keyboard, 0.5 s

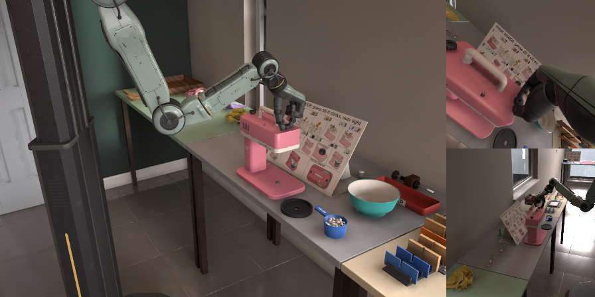R 209 479 1345, -1 100 0, 81 1 59, 10, tips 20 36 148, 21 76 149, 8 54 76, -13 51 68. Base. Camera 1549, -1 39 92, 100 3 0

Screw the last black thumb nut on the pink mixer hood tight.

> e39 x10 thumb 1 9 -2 index 1 -9 -2
